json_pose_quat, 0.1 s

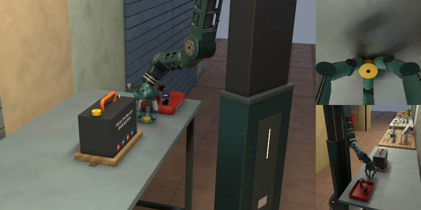R 398 17 797, 0 0 -100, -33 -94 0, 23, tips 0 -19 153, 17 10 152, -18 11 153. Base. Camera -842 1039 1450, 71 -62 -35, -66 -75 0
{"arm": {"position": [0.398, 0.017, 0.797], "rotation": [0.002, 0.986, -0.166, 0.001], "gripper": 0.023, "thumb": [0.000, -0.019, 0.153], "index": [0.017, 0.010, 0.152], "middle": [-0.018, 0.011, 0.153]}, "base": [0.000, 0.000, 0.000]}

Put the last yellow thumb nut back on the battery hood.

{"arm": {"position": [0.399, 0.017, 0.797], "gripper": 0.007, "thumb": [0.000, 0.001, 0.141], "index": [-0.008, -0.005, 0.135], "middle": [0.007, -0.004, 0.135]}}
